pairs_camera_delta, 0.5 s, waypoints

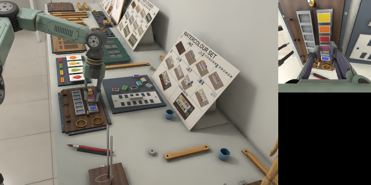R -206 14 1019, -17 89 42, 93 1 36, 29. Base. Camera 667, 7 -81 -58

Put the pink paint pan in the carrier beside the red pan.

position x=+0 y=+5 z=+3 rotation rx=+6.1 ry=+1.7 rz=-2.4 grip=-6 | base forward=-1 left=+0 turn_left=+0.0
